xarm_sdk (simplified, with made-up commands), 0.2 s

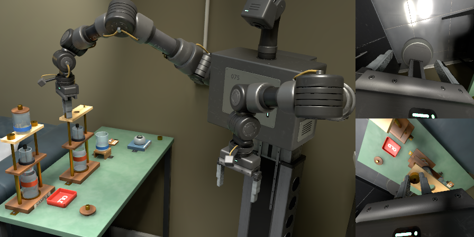R 469 -594 295, 0 0 -100, -24 -97 0, 24. L 365 129 234, 0 0 -100, 0 -100 0, 110. Base. Camera 1233 664 853, -69 -62 -37, -68 73 3
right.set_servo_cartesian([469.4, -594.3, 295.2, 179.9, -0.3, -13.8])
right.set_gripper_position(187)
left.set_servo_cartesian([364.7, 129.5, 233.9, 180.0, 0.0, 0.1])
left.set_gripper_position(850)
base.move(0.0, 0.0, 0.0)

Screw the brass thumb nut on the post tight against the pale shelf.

right.set_servo_cartesian([468.1, -592.7, 295.0, 179.9, -0.2, -42.3])
right.set_gripper_position(1)
left.set_servo_cartesian([364.5, 129.7, 234.0, 180.0, 0.0, 0.1])
